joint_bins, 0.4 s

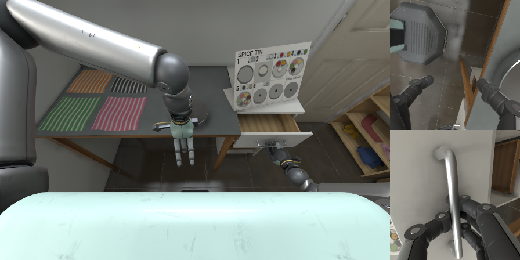R joints 42 74 -122 102 56 -22 -106, 454 -449 677, 88 0 -47, -47 0 -88, 0, tips 0 -3 141, 23 -4 143, 0 7 146, -23 -4 143. L joints 112 18 -106 127 -71 12 25, 369 43 901, -1 1 -100, 99 11 -1, 66, tips 0 43 145, 23 -102 129, 0 -41 147, -23 -102 129. Torso joints 664. Base. Head 0 58. Camera 124 -3 1375, 53 0 -85, 0 -100 0

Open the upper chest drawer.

110 132 122 136 153 134 116 0 128 129 127 128 128 128 128 128 128 128 129 128 128 128 128 128 128 128 128 134 128 128 128 128 128 128 128 128 128 128 128 128 128 128 128 128 128 128
